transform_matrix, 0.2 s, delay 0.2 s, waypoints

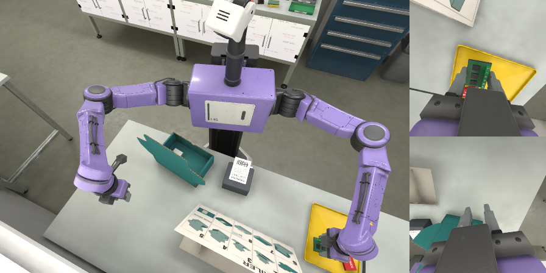R 516 -338 245, 0 -2 -100, 0 -100 2, 30. L 562 407 67, 0 0 -100, -99 14 0, 49. Base. Camera 661 -12 958, -50 -9 -86, -13 99 -2
right matrix: 1.000 -0.004 0.002 0.516 -0.004 -1.000 -0.015 -0.338 0.002 0.015 -1.000 0.245; gripper: 0.030
left matrix: -0.136 -0.991 0.003 0.562 -0.991 0.136 -0.002 0.407 0.002 -0.003 -1.000 0.067; gripper: 0.049
base: 0.000 0.000 0.000

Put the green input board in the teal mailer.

right matrix: 1.000 -0.006 0.007 0.516 -0.006 -1.000 -0.017 -0.339 0.007 0.017 -1.000 0.245
left matrix: -0.143 -0.990 -0.001 0.542 -0.990 0.143 -0.002 0.462 0.002 0.001 -1.000 0.112; gripper: 0.041
base: 0.000 0.000 -0.001
